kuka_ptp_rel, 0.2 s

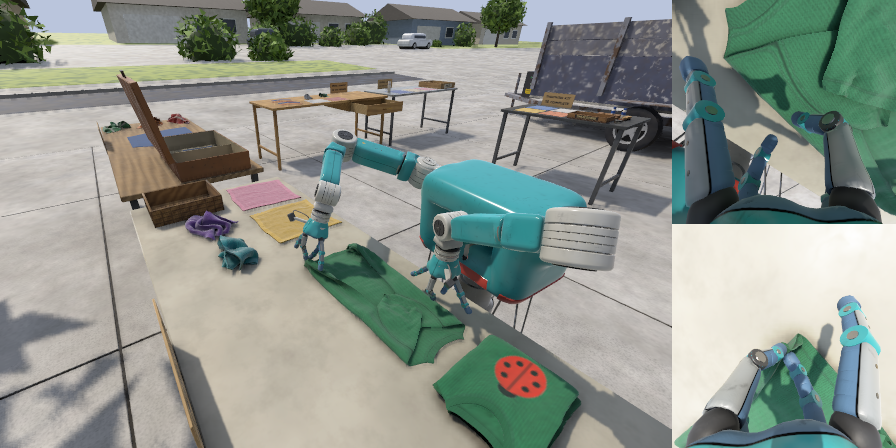R joints 104 65 -95 105 -95 61 58, 553 -227 55, 37 5 -93, -92 -11 -38, 0, tips 0 -5 125, 75 0 122, 0 8 124, -75 0 122. L joints 118 47 -96 132 -75 65 110, 303 97 47, 0 0 -100, 99 14 0, 26, tips 0 20 123, 92 0 112, 0 -20 123, -93 0 111. Torso joints 297. Base. Camera 861 562 640, -40 -78 -49, -89 46 -1

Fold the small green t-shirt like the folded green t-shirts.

R: PTP_REL {A1 -0.27, A2 1.12, A3 -0.10, A4 2.30, A5 -2.88, A6 -1.25, A7 2.39}
R: GRIP(0.0)
L: GRIP(26.3)
